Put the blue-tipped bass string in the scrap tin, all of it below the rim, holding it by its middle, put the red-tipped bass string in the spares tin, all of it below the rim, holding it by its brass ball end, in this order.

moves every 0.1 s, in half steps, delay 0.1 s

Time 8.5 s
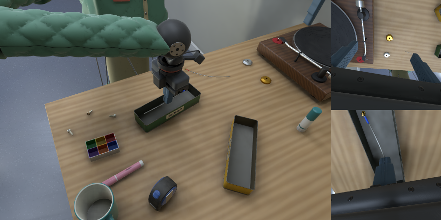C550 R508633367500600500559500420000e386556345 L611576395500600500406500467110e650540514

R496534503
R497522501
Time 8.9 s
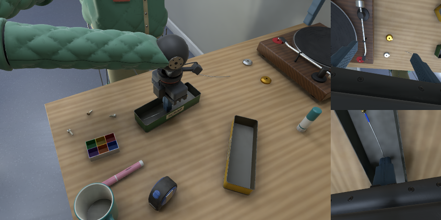C550 R507640367500600500559500419000e386558345 L611576395500600500406500467110e650540514

hold
hold
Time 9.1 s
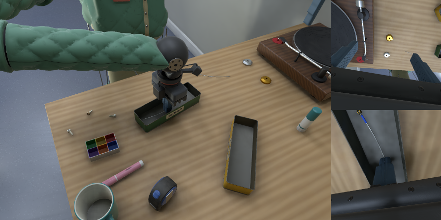C550 R507641367500600500559500419000e386559345 L611576395500600500406500467110e650540514

R497498501500500500514
hold
hold
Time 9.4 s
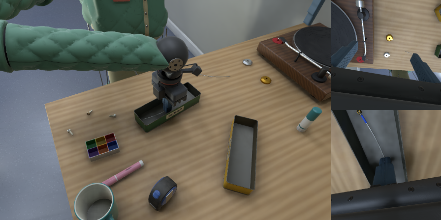C550 R507641367500600500559500419004e386559345 L611576395500600500406500467110e650540514

hold
R499492502500500500486
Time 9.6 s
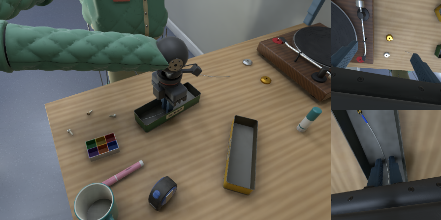C550 R507641367500600500559500419014e386559345 L611576395500600500406500467110e650540514

R499478502
R498456504
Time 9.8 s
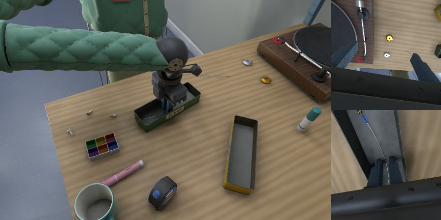C550 R507641367500600500559500419014e386558345 L611576395500600500406500467110e650540514

R499426506498504499500
R504410515498510499514e506456510
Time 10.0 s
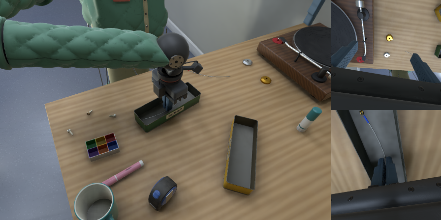C550 R507637367500600500559500419000e386557345 L611576395500600500406500467110e650540514

R511424534500522500500e523456508
R518452551502532501540
